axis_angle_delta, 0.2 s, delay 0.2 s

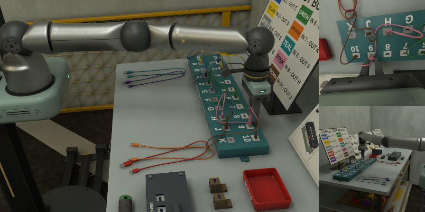R 735 -249 69, 1 -8 -100, 0 100 -8, 14. Camera 433 -1040 656, 3 83 -55, 100 -7 -5

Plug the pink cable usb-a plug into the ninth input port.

position: -0.1 -0.1 -0.7; rotation: 0.92 0.38 0.04 4.8; gripper: 0.4
